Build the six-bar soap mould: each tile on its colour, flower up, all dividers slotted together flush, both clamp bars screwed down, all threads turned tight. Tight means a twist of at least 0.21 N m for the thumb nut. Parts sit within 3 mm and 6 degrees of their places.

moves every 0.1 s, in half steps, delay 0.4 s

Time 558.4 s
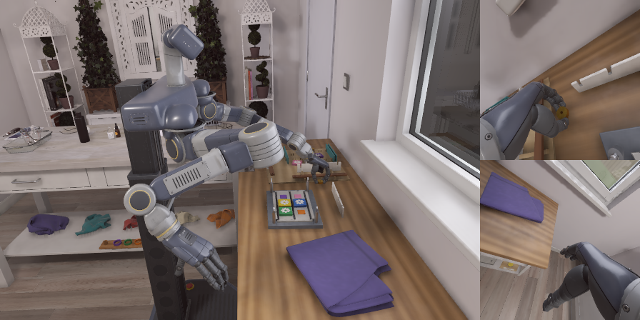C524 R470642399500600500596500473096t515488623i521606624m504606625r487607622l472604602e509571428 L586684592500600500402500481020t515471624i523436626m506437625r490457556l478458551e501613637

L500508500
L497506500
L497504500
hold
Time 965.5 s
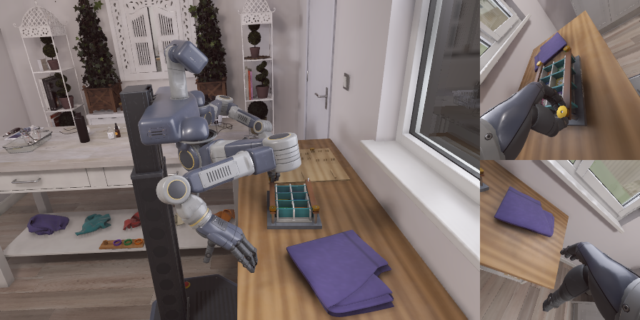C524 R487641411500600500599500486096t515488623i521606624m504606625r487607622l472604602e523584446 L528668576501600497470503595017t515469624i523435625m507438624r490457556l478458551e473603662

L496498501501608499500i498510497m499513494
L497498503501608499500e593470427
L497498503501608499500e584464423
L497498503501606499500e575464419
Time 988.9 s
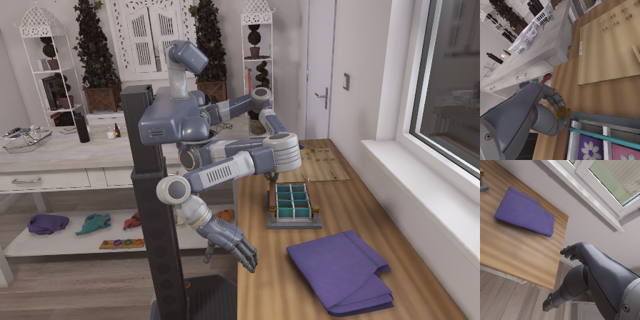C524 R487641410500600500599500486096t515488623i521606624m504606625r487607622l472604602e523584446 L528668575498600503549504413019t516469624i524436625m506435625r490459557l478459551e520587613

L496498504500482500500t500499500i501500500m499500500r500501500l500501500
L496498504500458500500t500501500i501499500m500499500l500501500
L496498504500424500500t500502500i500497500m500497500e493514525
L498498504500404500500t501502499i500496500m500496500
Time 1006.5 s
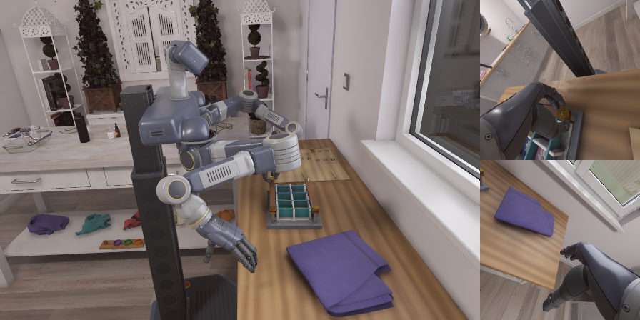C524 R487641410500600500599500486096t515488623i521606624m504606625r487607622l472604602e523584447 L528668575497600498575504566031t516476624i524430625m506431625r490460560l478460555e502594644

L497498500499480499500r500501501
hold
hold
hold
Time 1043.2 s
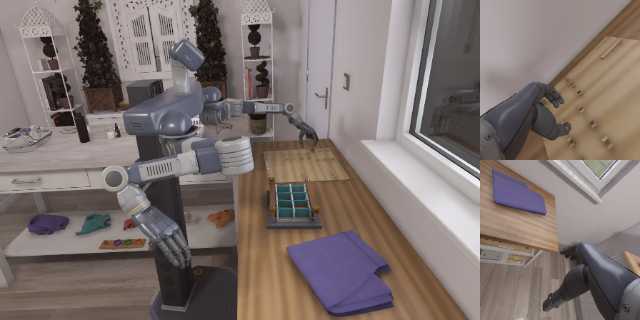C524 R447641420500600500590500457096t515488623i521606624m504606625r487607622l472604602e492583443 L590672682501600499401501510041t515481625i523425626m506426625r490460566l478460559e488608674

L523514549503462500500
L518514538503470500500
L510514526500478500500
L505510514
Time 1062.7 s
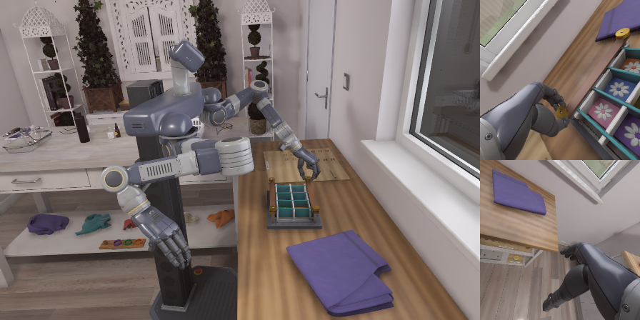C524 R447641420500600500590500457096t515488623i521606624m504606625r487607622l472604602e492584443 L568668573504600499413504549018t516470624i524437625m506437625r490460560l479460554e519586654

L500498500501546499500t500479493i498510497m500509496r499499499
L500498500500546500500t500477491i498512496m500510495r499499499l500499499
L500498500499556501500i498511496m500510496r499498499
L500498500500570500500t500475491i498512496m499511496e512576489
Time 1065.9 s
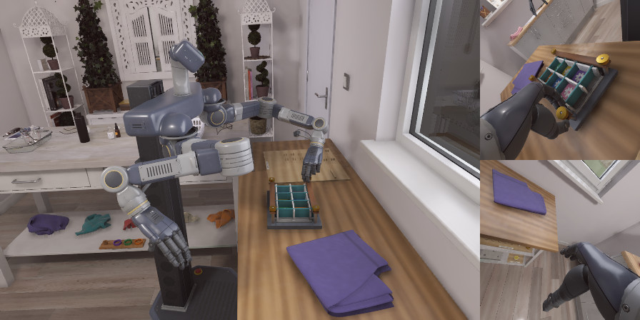C524 R446641420500600500590500457096t515488623i521606624m504606625r487607622l472604602e492584443 L568668573498600498535503593030t515476624i524431625m506430625r490458558l478459553e527604644

L497500500500444500500r500500502l501501503
L499496501499468499500r500500502
hold
L499500501r500501501l500500501
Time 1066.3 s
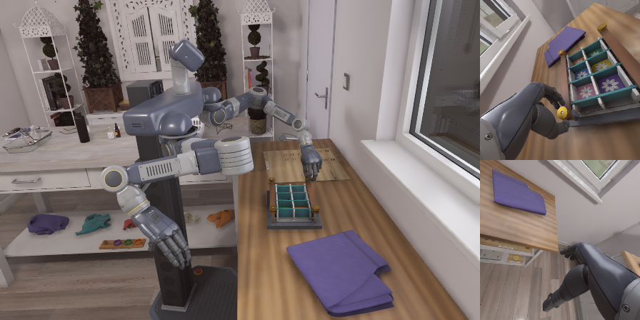C524 R446641420500600500590500457096t515488623i521606624m504606625r487607622l472604602e492584443 L568668573501600497469503595031t515476624i524430625m506430625r490459563l478461557e517595657

hold
Lt500496500i500504500m500505500
L499500501500504500500
L499500501499510501500i500504500m500505500
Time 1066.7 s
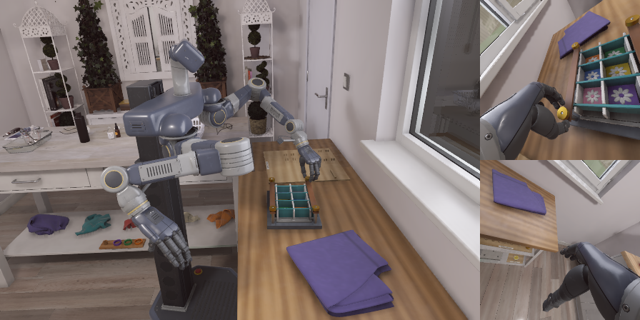C524 R447641420500600500590500457096t515488623i521606624m504606625r487607622l472604602e492584443 L568668572502600497451504587031t515476624i524430625m506430625r490459566l479461559e516584655

L499500501499520501500t500497500i500504500m500505500
L499502501500534500500t500501500i500504500
L499502501500554500500i500499500m500501500
L499500501500572500500t500486496i499505498m500506497r500500499l500500499e521572481
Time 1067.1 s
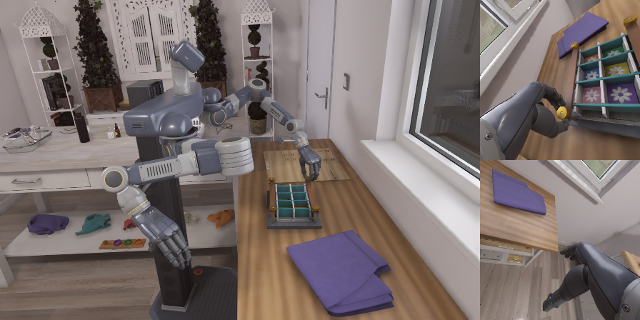C524 R447641419500600500590500457096t515488623i521606624m504606625r487607622l472604602e492584443 L568668572502600497453504588025t515473624i524433625m506434625r490460566l479461560e516585656

L499500501500592500500t502473491i498511496m499512494r500500497l501500497e543552453
L499500501500606500500t503471490i498514496m499513494
L497498500500612500500t502479493i498511497m499510496r500500497l501499497e568518403
L497498500500614500500t502477491i498513496m500511495r500500497l501499497
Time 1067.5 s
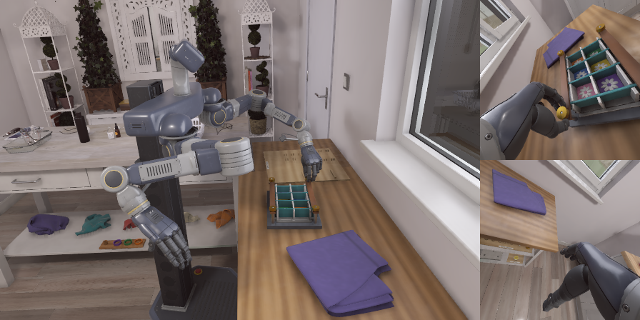C524 R447641420500600500590500457096t515488623i521606624m504606625r487607622l472604602e492584443 L568668573500600496484504599024t515474624i524435625m506436626r490460566l479461560e516598658

L494498500500616500500t502473489i498515495m500513494e560492375
L496498501501614499500t502471488i498517494m500514493r500500497l500500498
L496498501501614499500i498516495m500513494r500499497l500500498e533486381
L494498503501614499500t502472488l500500498
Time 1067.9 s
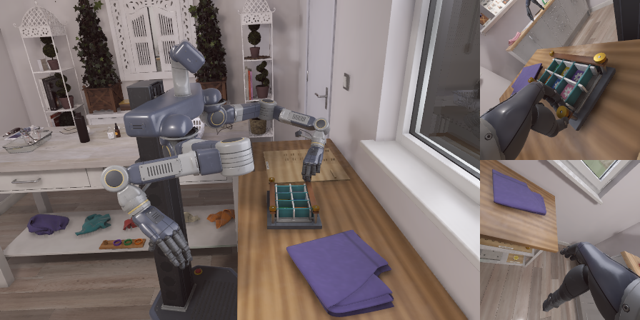C524 R447641420500600500590500457096t515488623i521606624m504606625r487607622l472604602e492584443 L569668572497600496567505574018t516470624i523435625m506437625r490460562l479460556e531607637

Re503498503 L496498504501614499500t502472489i498514495m499512495r500499498l500499498e513464407
L497498503503604500500t502473489i498513495m499511495r500499498
L498496504503562500500t502475490m499510495l500499499e502478463
L498498504501522499500t502476491i498512496m500510496r500499499l500499499
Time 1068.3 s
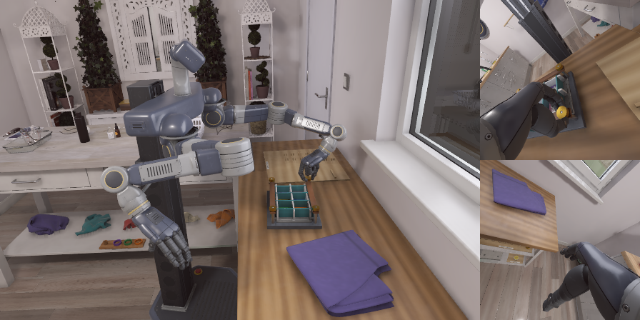C524 R447641419500600500590500457096t515488623i521606624m504606625r487607622l472604602e492584443 L568669572496600498600504507018t516470624i524436625m506438624r490460559l479460553e538605618

Lt501477492m500509496r500499499
Lt500481494i499510497m500508497
L497496506500496500500t500489497i499506498m500504498
L498496507501486499500t500496499i500502499m500501499
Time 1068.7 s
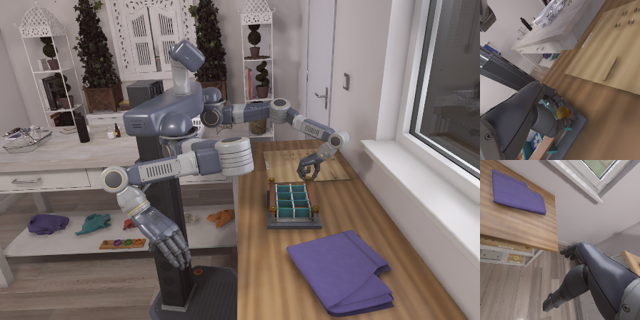C524 R447641419500600500590500457096t515488623i521606624m504606625r487607622l472604602e492583443 L568668572495600502586505450018t516470624i523436625m506438625r490459557l478459552e539599604

L498496507501470499500t501500500i500499500m500499500
Re503502503 L498496507499438499500t501501500i500497500m500498500e500510527
L498496507499410499500t502502500i500496501m500497500
L498498507500398500500t502503499i500495500m500495499r500501501l500500501e491514573
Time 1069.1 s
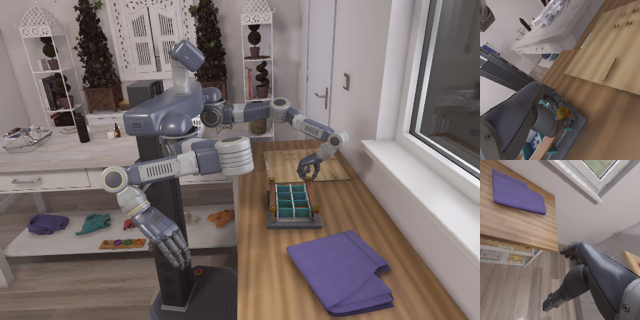C524 R447641419500600500590500457096t515488623i521606624m504606625r487607622l472604602e492583443 L568668572496600502587505451019t515471624i523436625m506438625r490458556l478458551e539598604

L498500504500396500500t500503500i500497500m500495500r500501502
L499498501499398499500r500501506l501502505e476502598
L497498500497398500500r500501505l500501503
L499498501497396500500l501502505e455496605
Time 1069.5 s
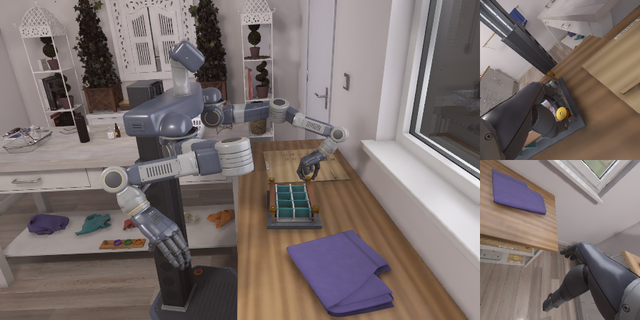C524 R447641419500600500590500457096t515488623i521606624m504606625r487607622l472604602e492584443 L568668573496600500600504501026t516474624i523432625m506434625r490458556l478458551e539600611

L497500503499396499500r500500502l500501504
L497498503499396499500r500500502l501501504e442484594
L499496501497396500500r500500502
L499498501499396499500r500500502e449448557
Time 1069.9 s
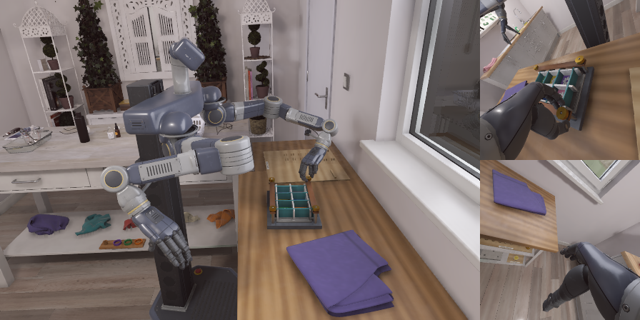C524 R447641420500600500590500457096t515488623i521606624m504606625r487607622l472604602e492583443 L568668573498600497563504577032t515477624i523430625m506430625r490460562l478460556e531601638

L497498500497408497500r500500502e468418524
L496498498496446498500
L497498500
hold
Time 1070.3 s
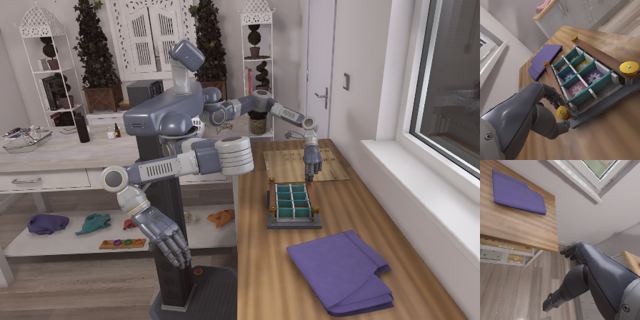C524 R447641420500600500590500457096t515488623i521606624m504606625r487607622l472604602e492583443 L568668573500600497490503599032t515477624i523430625m506430625r490460564l479461559e519594655

hold
L499500501500504500500t500495500i500504500m500505500
L499500501501508499500
L497500500501520499500
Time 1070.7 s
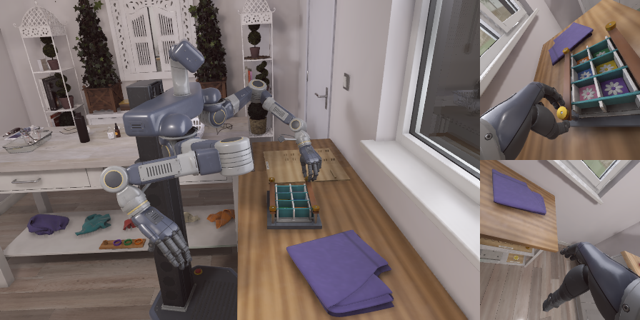C524 R447641419500600500590500457096t515488623i521606624m504606625r487607622l472604602e492584443 L568668573502600496467505594032t515477624i523430625m506430625r490460566l479461559e517586655

L499502499500534500500t500496500i500504500m500505500
L500502500501552501500i500499500
L500500503501568501500t500495499i500502500m500502499e533546468
L499500501500584500500t501482494i499508497m500507496r500500498l500500498
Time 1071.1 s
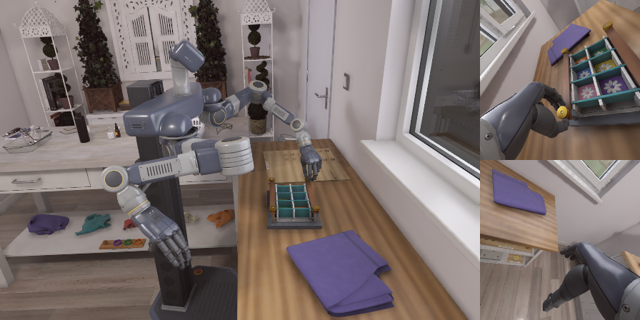C524 R447641420500600500590500457096t515488623i521606624m504606625r487607622l472604602e492584443 L568668573502600496471504596024t515473624i523433625m506434625r490460566l479461559e517587656

L497500500500598500500t501477491i498513496m500510495r500500497e557528423
L496500501501604501500t501476491i498513496m500511495l501500497
L496498501501606501500t502474490i498514496m500512495r500500497e556510389
L496498501501606501500t502472488i498516495m500514494r500500497l501499497
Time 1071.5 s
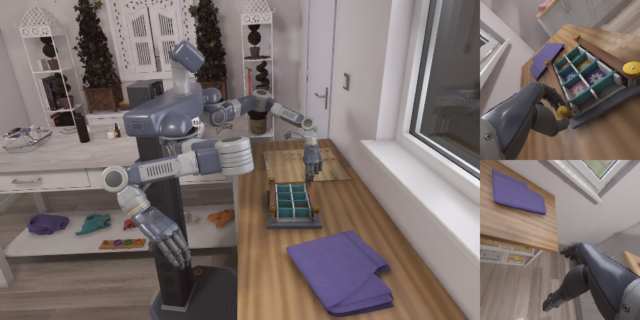C524 R447641420500600500590500457096t515488623i521606624m504606625r487607622l472604602e492584443 L569668573500600496515504599021t516471624i524433625m506436625r490460566l479461559e521597653

L496500501501604499500t503470487e540494383
L494498503501604499500r500500497l500500498
L496498504503604500500t503471487l500500498
L496498504503604500500t503472488i498514495m500512495r499499497l500500498e508486423
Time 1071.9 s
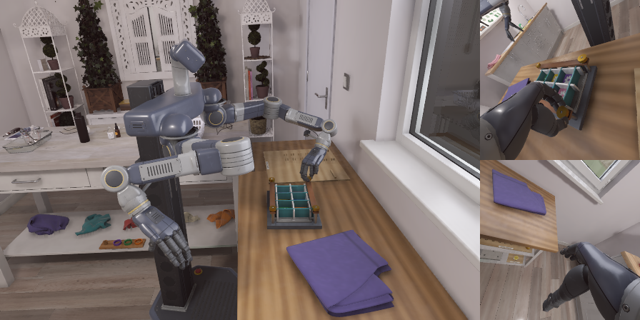C524 R447641419500600500590500457096t515488623i521606624m504606625r487607622l472604602e492584443 L569668572497600497581504559018t516469624i524434625m506437624r491460562l479461556e533602633

L497498506503598500500t502473489i498513495m500511495l500499498
L497498506501560501500t502474490i498513496
L498498507500520500500t501482494i498509497m500507497r500499498l500499499
L498498507t501481493l500499499
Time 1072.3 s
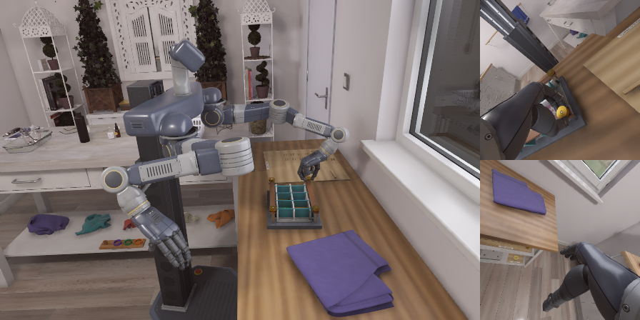C524 R447641419500600500590500457096t515488623i521606624m504606625r487607622l472604602e492583443 L568669572496600501599504484018t516469624i524435625m506437624r491460559l479460553e539601611

Lt502479493i498510497m500509497r500499499
Lt501483494i498508497m500507497
L498496507501488499500t501494498i499503499m500502499
L498496510501470499500t500501500i500499500m500499500e501502510
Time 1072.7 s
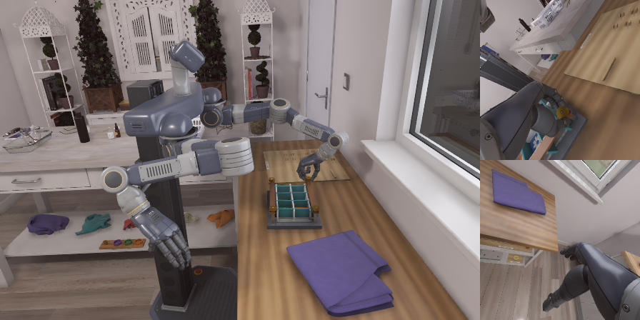C524 R447641419500600500590500457096t515488623i521606624m504606625r487607622l472604602e492584443 L568668572496600502586505449019t516470624i524435625m506437624r490459557l479459552e539599604

L498498510499440499500t500502500i500498500m500498500l500501501e500506527
L498498507499412499500t501502500i501496500m500496500e496512549
L498498507499398499500t501503500i500495500m500496500
L500500506499394499500t502502500i500498500r500501500e486510589
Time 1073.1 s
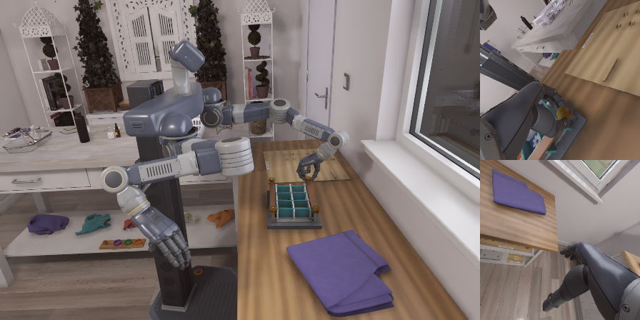C524 R447641419500600500590500457096t515488623i521606624m504606625r487607622l472604602e492584443 L568668572496600503589505454020t515471624i524435625m506437625r490458556l478459551e539599604

L498498504499394499500t501503500m500498500r500501502l501500501
L497498503499394499500t500502500l501502503e465506610
L497498503497394500500i500500501m500499500r500499504e457498610
L500496503497394500500i500499500r500500504l501502503
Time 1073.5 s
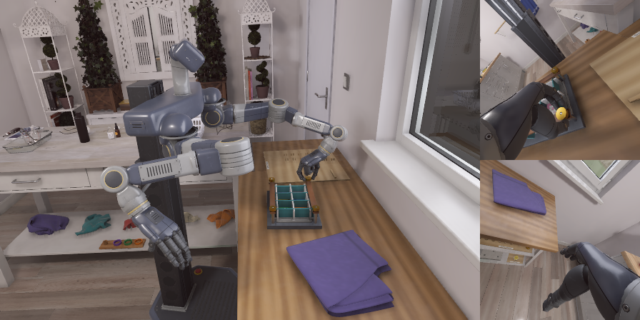C524 R447641419500600500590500457096t515488623i521606624m504606625r487607622l472604602e492583443 L568668573497600500598503517028t515475624i524431625m506432625r490458556l478460552e538601615

L500496503497394500500i500499500m500499500l500500502e442482596
L499494501497394500500
L497496503499396499500r500500502l500500502e446450563
L496498501497402497500e462424532
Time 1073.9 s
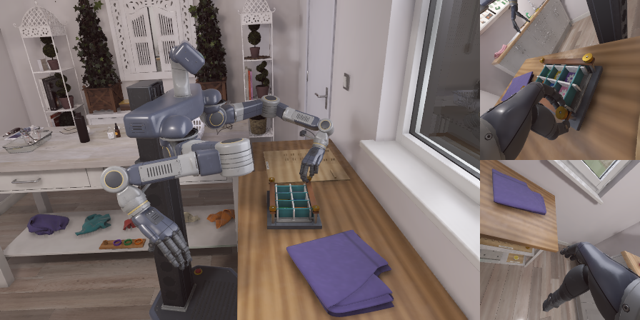C524 R447641420500600500590500457096t515488623i521606624m504606625r487607622l472604602e492584443 L568669573498600498558503582031t515477624i524431625m506431625r490459560l479461555e531601637

L497496500496438498500r500500502l501500502
Lr500500502
L499498501497496500500r500500502
Ll500499501
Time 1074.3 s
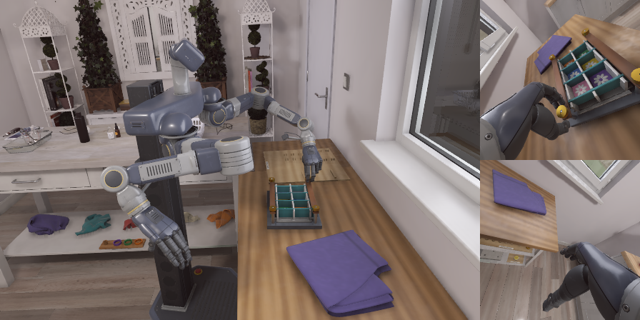C524 R447641420500600500590500457096t515488623i521606624m504606625r487607622l472604602e492583443 L568668573501600498484502599032t515477624i524430625m506430625r490459562l478462557e519594654

Lr500501501
L499498501r500501501
hold
L500500500500502500500t500493500i500504500m500504500
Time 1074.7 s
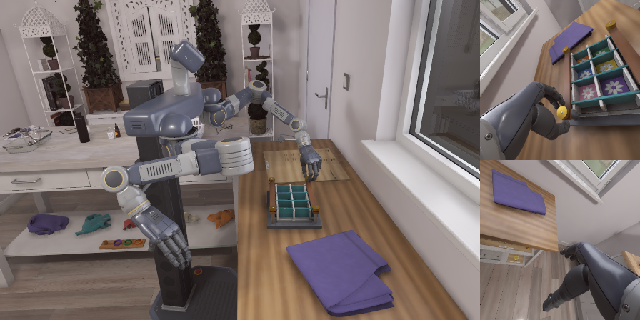C524 R447641419500600500590500457096t515488623i521606624m504606625r487607622l472604602e492584443 L568668573502600496466504594032t515477624i524430625m506430625r490459565l479462559e517587656

L499500499500506500500t500491500
L499500499500514500500t500497500m500504500
L499500499500526500500t500497500i500504500m500504500
L499500499501542501500t500502500m500504500e518538487
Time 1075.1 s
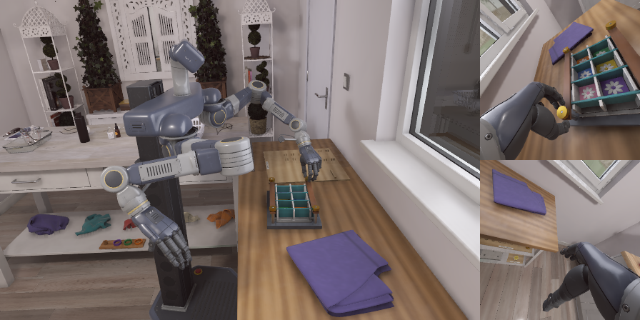C524 R447641420500600500590500457096t515488623i521606624m504606625r487607622l472604602e492584443 L568668573502600496467505594032t515477624i524430625m506430625r490460566l479461559e516587656

L500500500501560501500i500504500m500499500
L500498500500578500500t500494498i499502499m500502499e540544458
L499498501500592500500t501479494i498507498m500508497r500500498l500500498
L497500500500602500500t503467487i497513495m499514494r500500497e559524411
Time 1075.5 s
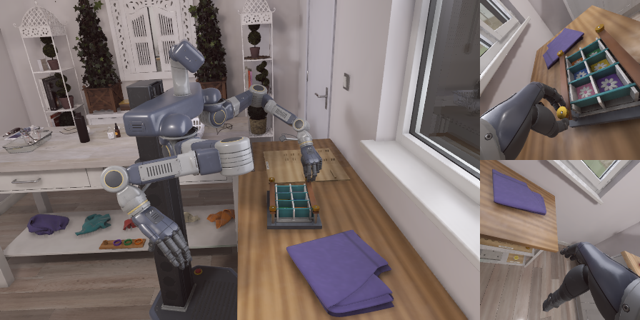C524 R447641420500600500590500457096t515488623i521606624m504606625r487607622l472604602e492584443 L568668573501600496482504598022t515472624i524435625m506435625r490460566l479461559e517592656

L497500500501604501500t503468487i498517494m499514494l501500497
L494500500501604501500i498518494m499514494r500500497e552506388
L494500500501606499500r500500497l501499498
L496498501501606499500l500500498e531494388
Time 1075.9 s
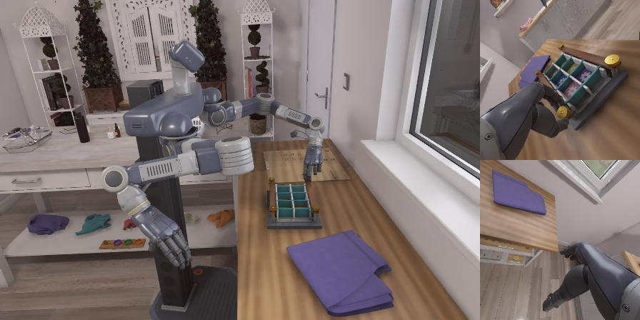C524 R447641420500600500590500457096t515488623i521606624m504606625r487607622l472604602e492583443 L569668572498600496551504586018t516469623i523435625m506437624r490460564l479461558e529602642

L496500501503604500500t503470488i498516495m501512495r500500497l500500498
L497500503503604500500t503472489i498515495m501510496l500500498e510488410
L496500504503606500500t502474490i498514495r500499497l500499498e506478427
L497500506503582500500t502476491i498512496m499509496l500499498
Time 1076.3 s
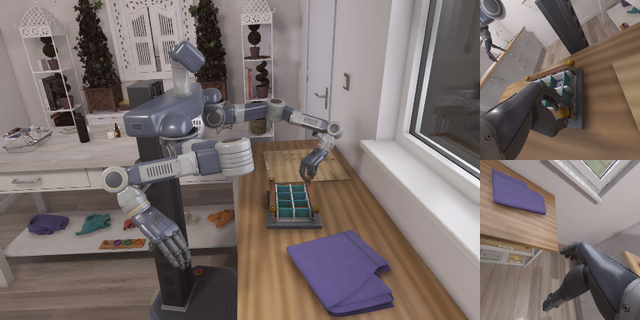C524 R447641419500600500590500457096t515488623i521606624m504606625r487607622l472604602e492584443 L569668572497600498594504533017t515469624i524436625m505439624r490460561l479460555e536603624

L498498504501538501500t502481494i498510497m499507497l500499498
L500498506500510500500t502479493r499499498
Lt501483495i498509497m500506498l500499499
Lt501486496i499508498m500505498r499499499
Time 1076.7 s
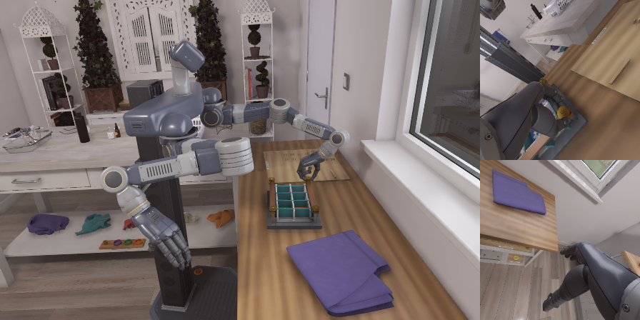C524 R447641419500600500590500457096t515488623i521606624m504606625r487607622l472604602e492584443 L568668572496600502590504458018t515470624i524436625m506438624r491460558l479460553e539599606

L497500506501492499500t501493498i500504499m500502499
L498500507500482497500t500499500i501500500m500501500r501501501l500501500
L498500507499454499500t500501500i500498500m500499500e502506520
L498500507499416499500t501502500i500497500m500497500
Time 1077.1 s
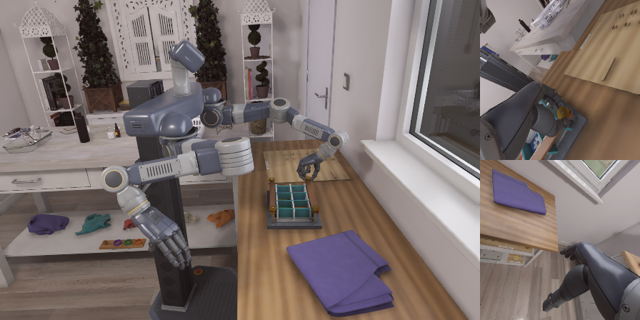C524 R447641419500600500590500457096t515488623i521606624m504606625r487607622l472604602e492584443 L568668572496600502586505449019t515470624i523435625m506438625r490459556l478458551e539598603

L498500507499394499500t502502500i499495500m500496500e495516569
L500500506499386499500t502503500i500496500m500495500r500500502l501500501
L498500504497384500500m500495500r499500504l501501503e476506608
L499498501497384500500m501496500r500501504
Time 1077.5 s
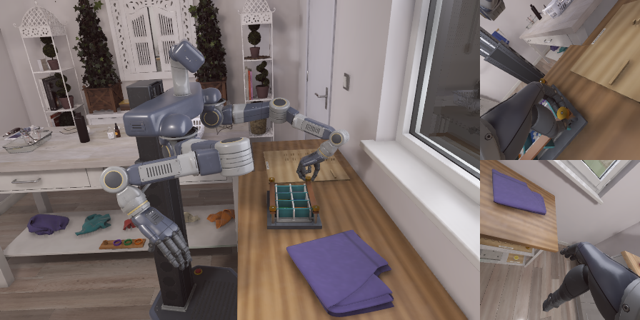C524 R447641419500600500590500457096t515488623i521606624m504606625r487607622l472604602e492584443 L568668572496600502596504472023t513473624i524435625m506437625r491459557l478459551e539599606

L499496501497384500500m501498500r499500506l500501506e451496618
L497496500497384500500r500500504
Re504500504 L497496500497384500500r500499503e434478600
L499496501496382498500r500500502l500500502e438452578
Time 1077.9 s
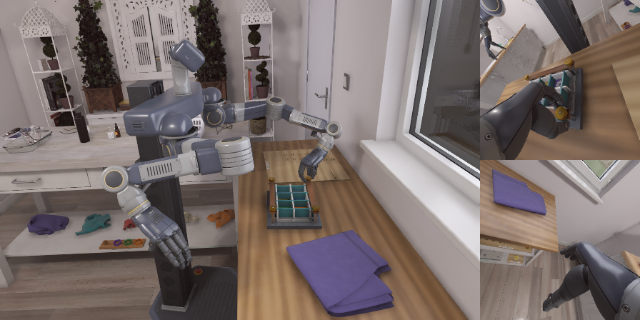C524 R447641420500600500590500457096t515488623i521606624m504606625r487607622l472604602e492583443 L568669573497600499584503554031t515476624i524430625m506430625r490460560l479460553e536601625

L497496500496408498500
L497494500497456500500
hold
hold
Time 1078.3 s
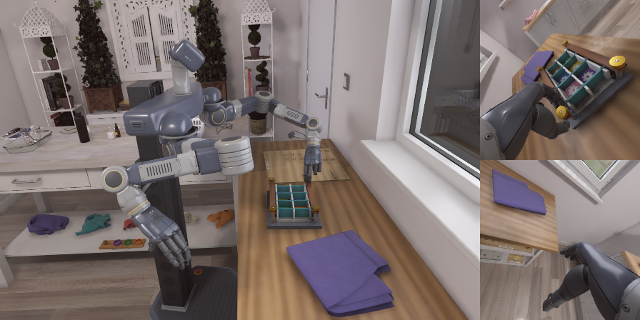C524 R447641420500600500590500457096t515488623i521606624m504606625r487607622l472604602e492584443 L568669573500600497503503600032t515477624i524430625m507429625r490460565l478461558e521595653

hold
L497498500499504499500t500495500i500505500m500504500
L496498498499510499500
L497500500499520501500i500505500m500505500
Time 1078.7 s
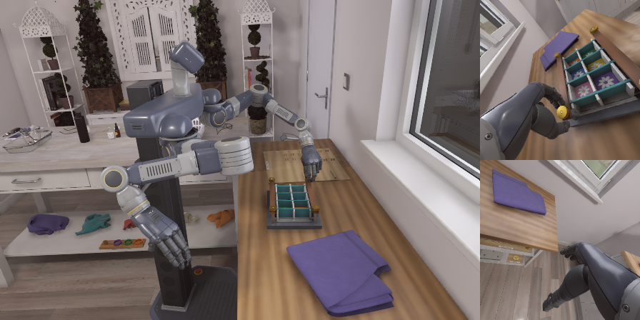C524 R447641419500600500590500457096t515488623i521606624m504606625r487607622l472604602e492584443 L568668573501600496484504599032t515477624i524430625m507429625r490460566l478461559e518591655

L499500499499534501500t500496500i500505500m500505500
L500500500500552500500t500496500e527532473
L500500500501566499500t500495498i499503499m500502499
L500500500501580499500t500482494i498508497m499507497r500499498l501500498e550522436
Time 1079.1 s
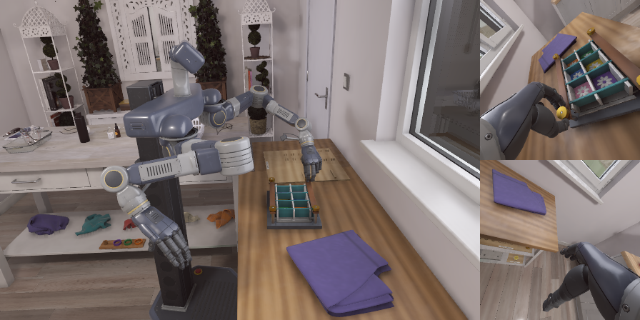C524 R447641420500600500590500457096t515488623i521606624m504606625r487607622l472604602e492584443 L568668573501600495489505599024t515473624i524434625m507433625r490460566l478461559e518593655

L500500500500590500500t501471488i498514495m499512494r500500497
L500498500500594500500t502469487i498515494m499514494l501499497e554508405
L499498499501596499500t502469487i498516494r500500497
L497498497501596499500t501469487i497517494m500515494r500500497l501500498e539502391
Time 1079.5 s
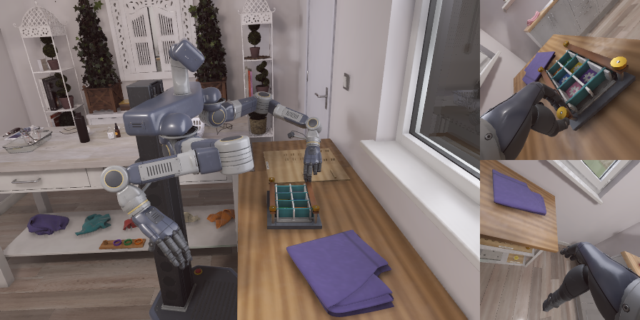C524 R447641420500600500590500457096t515488623i521606624m504606625r487607622l472604602e492583443 L568668573499600496531504595021t516471624i524436625m506435625r490460566l478461559e523599650

L497498497501596499500l500500498
L496498498501596499500t501470487i498515494m500514494r500500497l500500498e520492403
L497498500501596499500t500471488i498514495m499513494l500500498
L497498500501596499500t500473490i498512496m499511496r500499497l500499498e509484427
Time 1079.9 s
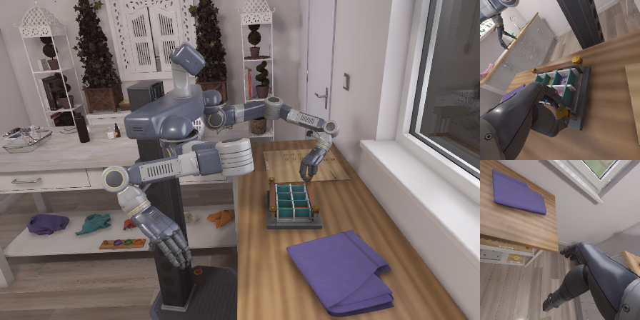C524 R447641420500600500590500457096t515488623i521606624m504606625r487607622l472604602e492584443 L568669573497600497590504543018t517469624i524437625m506436624r490460562l479460556e536602625

L497498500501588499500t500475491l500499498
L497498500501556499500t499476491i499511496m500510496l500499498
Lt499477492r499499499
Lt499478492i499510497m500509496l500499499
